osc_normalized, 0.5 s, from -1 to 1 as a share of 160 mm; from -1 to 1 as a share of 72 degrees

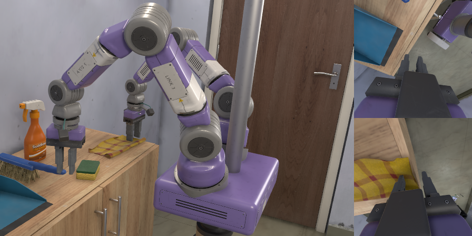R 484 -341 14, 0 -1 -100, -11 -99 1, 47. L 369 295 144, 0 0 -100, -93 -36 0, 22. Camera -289 1208 668, 33 -89 -31, -92 -38 8

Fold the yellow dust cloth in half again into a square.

[-0.066, -0.171, -0.035, 0.263, -0.033, -0.035, 0.01, 0.000, -0.001, 0.000, 0.000, 0.000, 0.000, 0.53]
